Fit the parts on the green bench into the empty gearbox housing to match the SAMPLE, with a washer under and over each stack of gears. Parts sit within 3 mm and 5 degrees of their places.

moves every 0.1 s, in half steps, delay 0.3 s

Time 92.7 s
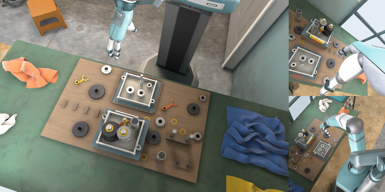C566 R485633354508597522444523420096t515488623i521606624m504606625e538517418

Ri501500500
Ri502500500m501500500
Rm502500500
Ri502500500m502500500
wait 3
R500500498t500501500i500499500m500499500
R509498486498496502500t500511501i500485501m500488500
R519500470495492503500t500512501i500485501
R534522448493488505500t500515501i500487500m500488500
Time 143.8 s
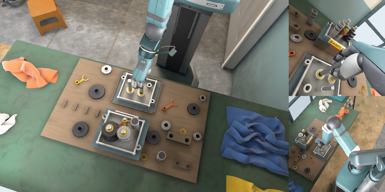C566 R500677337500600500449500414008t515535624i523558625m506559625e524539385

R498516500
R498518500
R498514500
R500514500
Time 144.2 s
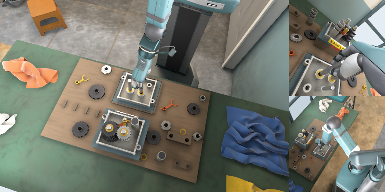C566 R500678337500600500449500414008t515535624i523558625m506559625e524540384

R500514500
R500510500
hold
hold
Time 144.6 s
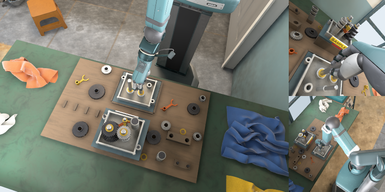C566 R500682337500600500449500414008t515535624i523558625m506559625e522543382

hold
R502508500
R502516500
R502520500
R500516500
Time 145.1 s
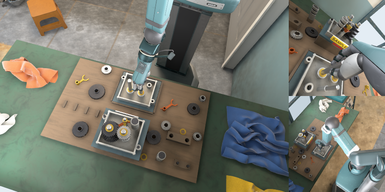C566 R500683337500600500449500414008t515535624i523558625m506559625e522544381

Rt500513496i499492498m500492497
R500502502
hold
hold
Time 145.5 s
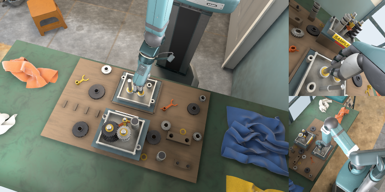C566 R500687337500600500449500414008t515535624i523558625m506559625e521547379

Rt500511497i499495498m499494497
Rt500504499i500498499m500498499
R500500500t500499500i500501500m500501500
Rt500497500i500503500m500503500
Rt500495500i500505500m500505500
Rt500492500i500511500m500509500
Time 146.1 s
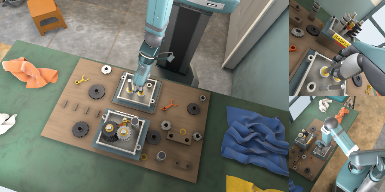C566 R500687337500600500449500414009t515533624i524557625m506559625e520547379

Rt500495500i499509500m500507500
Rt500498500i499505500m500503500
hold
Ri500499500
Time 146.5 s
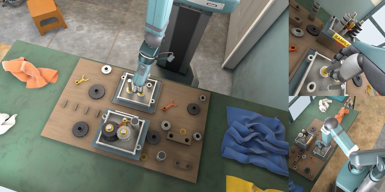C566 R500687337500600500449500414023t515527624i524565625m506566625e520548379

R500498500
R500484500
R500466500
R500438500
R503420495500498500500
R515428469500492500500
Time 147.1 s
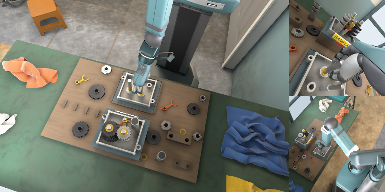C566 R500686337500600500449500414026t515526624i524567625m506567625e521547379

R533452438500486500500
R542486413500482500500
R549510402500480500500
R551524401500482500500
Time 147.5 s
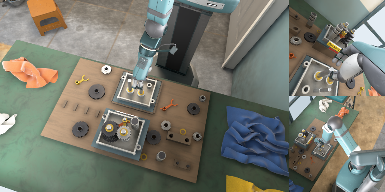C566 R501673336500600500450500414026t515526624i524567625m506567625e527536387

R552524399498482500500
R554526399498484500500
R554526399500484500500
R554526399500484500500
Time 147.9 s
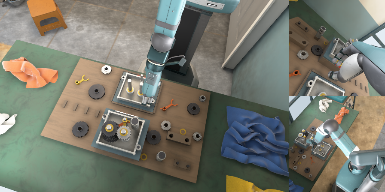C566 R510672316500600500463500407026t515526624i524567625m506567625e532540380

R554524399498486500500
R553524401498488500500
R551526401498488500500
R551526401498488500500
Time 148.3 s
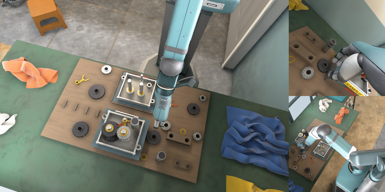C566 R520677296500600501474501403026t515526624i524567625m506567625e537550370

R551526401498488500500
R548526406498490500500
R541528417498492500500
R526536449498494500500
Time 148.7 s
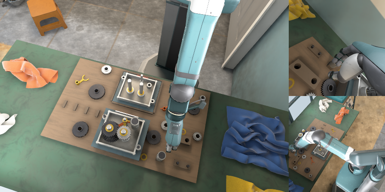C566 R531682276500600501482501402026t515526624i524567625m506567625e542563361

R511540480
R502528498
R500512500
hold
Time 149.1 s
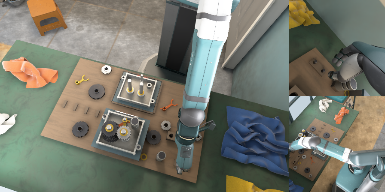C566 R539688260500600501488501401026t515526624i524567625m506567625e546578355

hold
R500518500
R500536500t501504499i500498499m500498499
R500548500t500502500i500498500m500498500
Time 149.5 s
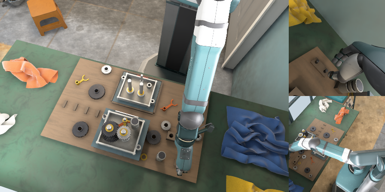C566 R539692259500600501489501401026t515526624i524567625m506567625e546582355

R498544498t500505499i500498499
R498534500t501509498i500496499m500496499
R500522502t500498500i500501500m500501500
R500510500t500502500i500499501m500499500
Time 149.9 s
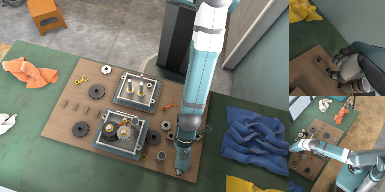C566 R539698259500600500489501401022t515529624i524566625m506566624e546587354

R500504500t499495502i500503501m500502501
Rt500503500i500499500m500498500
Rt500497501i501500500m500500501
Rt500504500i500496500m500496500
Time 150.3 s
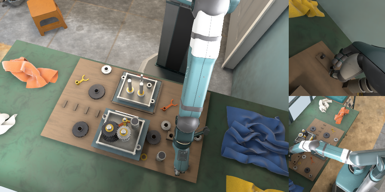C566 R539703259500600500489500401019t515531623i524565625m506565625e546591353

Ri500496500m500496500
Rt500504500i500495500m500495500
Rt500504500i500495500m500495500
Ri500495500m500495500
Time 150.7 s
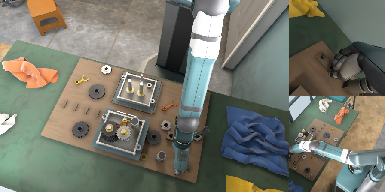C566 R539703259500600500489500401016t515532624i524563625m506563625e546592353

Rt500504500i500495500m500495500
Rt500504500i500495500m500495500
Rt499500500i500495500m500495500
Rt500502499i499499499m500499499
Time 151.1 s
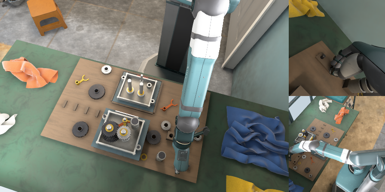C566 R539703259500600500489500401005t515536624i524557625m506556625e546591353

Rt501507497i499498498m500498498
R500498500t501511496i499498498
R500486500t501509497m499497498
R499472506t500507498i499496499m499496498
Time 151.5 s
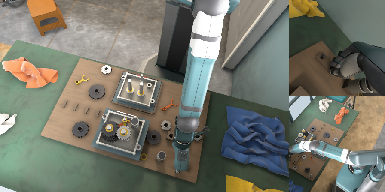C566 R539703259500600500489500401002t515536625i524554626m507553626e546591353

R490458526500502500500
R481450549500504500500
R470454575500506500500i499495498
R465464592500508500500
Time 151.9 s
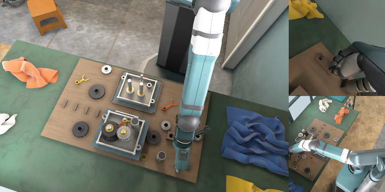C566 R539700260500600500488500401000t516540623i524555625m506554625e546589353

R463474600502510500500
R460478602502510500500
R460482604502510500500
R459482606502512500500
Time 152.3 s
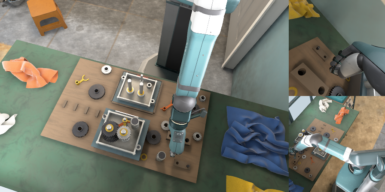C566 R533691276500600499484499401000t516539624i524554625m506553625e543571358

R459484606502512498500
R458484605502514500500
R458486603502514500500
R458492603502514500500
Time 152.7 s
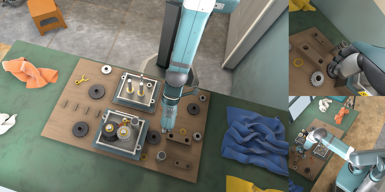C566 R526688294500600499477499403000t516539624i524554625m506553625e539558365

R459504597502516500500
R464518584502514500500
R477532554502510500500
R488540524t500505498i499497499m500498499
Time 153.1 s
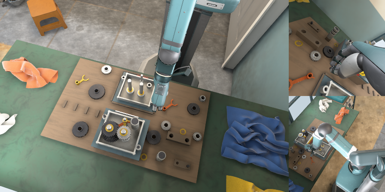C566 R518685315500600499468499405000t516539624i524554625m506553625e533549372

R495528505t499504499
R498512502
hold
hold
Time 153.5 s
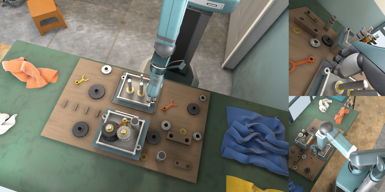C566 R514691327500600500462500408000t515539624i524554625m506554625e528551372

R500508500
R500516498500500500500
R500516500t500505498
R500512500
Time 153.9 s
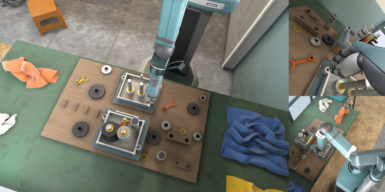C566 R513692327500600500462500408000t515539624i524554625m506554625e528552371

R500512500
R500510500
R500506500t500506499i499496499
hold
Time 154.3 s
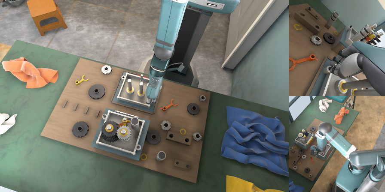C566 R513695327500600500462500408000t515539624i524554625m506554625e527555370

hold
R500500500t501506498m500496499
Rt501505498i499497499m500497499
R500506500
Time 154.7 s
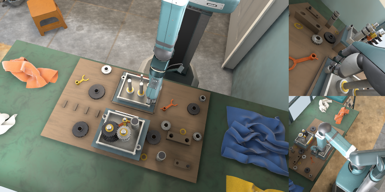C566 R513696327500600500462500408000t515539624i524554625m506554625e527556369

R500510500
R500508500
R500504500
hold
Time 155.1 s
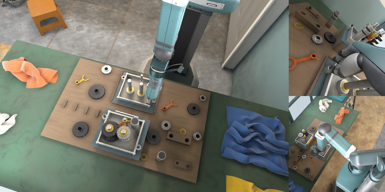C566 R514697327500600500462500408000t516539624i524555625m506554625e527557369

hold
Rt500503499i499498499m500499499
Rt500501500i500499500m500500501
Rt500498500i500502500m500502500
Rt500496500i500504500m500504500
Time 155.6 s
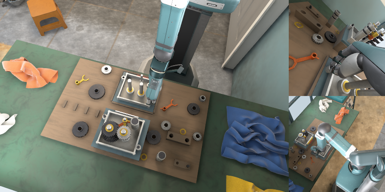C566 R514697327500600500462500408000t516539624i524555625m506554625e527558368

R500500500t500490500i501511500m500511499
Ri500511500m500512500
Rt500494500i500506500m500507500
Ri499501500
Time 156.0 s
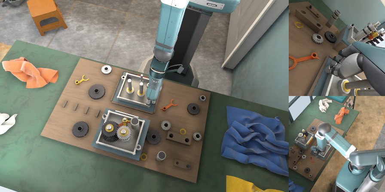C566 R514698327500600500462500408006t515536624i524558625m506557625e527558368

hold
hold
R500492500
R500476498
R510464482500496500500
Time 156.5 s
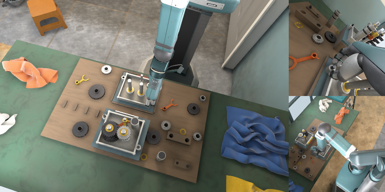C566 R514697327500600500462500408022t515529624i524565625m506566625e527558368

R526460450500490500500
R538468423500486500500
R548478406500484500500
R551486401500482500500
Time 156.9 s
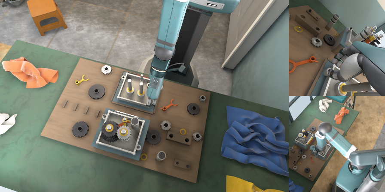C566 R515692325500600500463500407022t515529624i524565625m506566625e528554370

R554492399500484500500
R554494397500484500500
R554496397498486500500
R554496397498486500500
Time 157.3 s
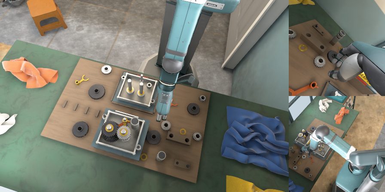C566 R523688308500600500473500404022t515529624i524565625m506565625e536554368

R554496399498488500500
R554496399498488500500
R554498397498490500500
R553502401498490500500
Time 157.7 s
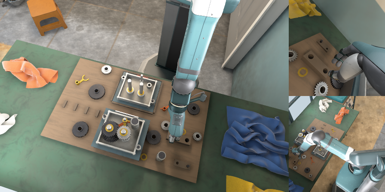C566 R533688287500600500483500401022t515529624i524565625m506565625e542560363

R550504407498490500500
R539512427498492500500
R524526456
R508530483
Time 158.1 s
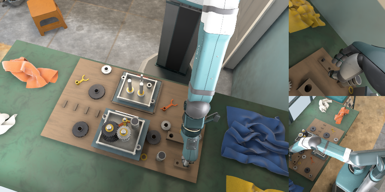C566 R545687265500600501492501400022t515529624i524565625m506565625e548571357

R501518496
hold
hold
R500518500
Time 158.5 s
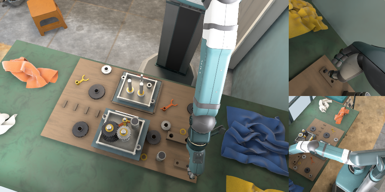C566 R550692257500600500494501400022t515529624i524565625m506565625e551583354

R500536500
R500548500
R500544498
R500534500
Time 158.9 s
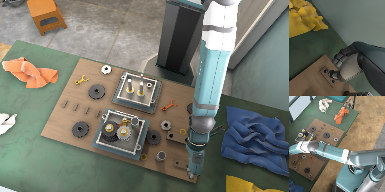C566 R550694256500600500494500400022t515529624i524565625m506565625e551585354

R500524502
hold
hold
hold
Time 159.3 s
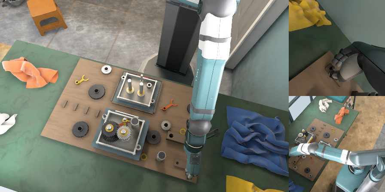C566 R550702256500600500494500400022t515529624i524565625m506565625e551592353

R500500500
Rt500504500i500495500m501496500
hold
Rt500504500i500495500m500496500
Rt500503500i500495500m500496500
Rt500503500i500495500m500496500
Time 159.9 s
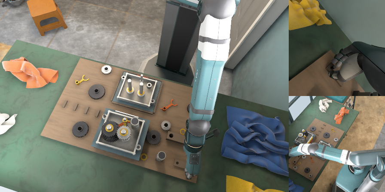C566 R550703256500600500494500400020t515529624i524564625m506565625e551594353

Rt500503500i500494500m500496500
Rt499503500i500494499m500495500
Rt499503500i500494499m500495500
Rt500504500i500496500m500495500
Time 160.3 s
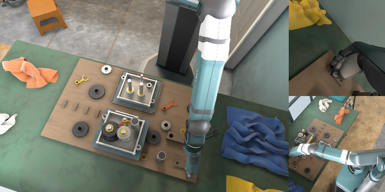C566 R550703256500600500494500400011t516533624i524558626m506560625e551594353

Rt500502499i499500500m500499499
Rt501506498i499499499m499498498
Rt501508497i499497498m499497497
R500498500t501506498i499498499m500497498
